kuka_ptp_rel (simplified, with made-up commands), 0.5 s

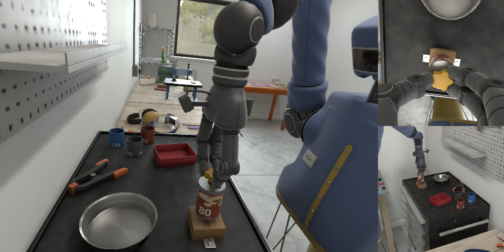R joints 163 -5 -133 108 -16 56 -62, 561 174 149, 0 0 -100, 9 -100 0, 19, tips 0 -22 176, 15 19 178, -15 19 178. Torso joints 495. Camera 685 534 385, -16 -92 -36, -99 13 10

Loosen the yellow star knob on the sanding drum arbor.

PTP_REL {A1 4.67, A2 -4.48, A3 -7.32, A4 0.42, A5 15.26, A6 0.23, A7 -51.20}
GRIP(3.9)
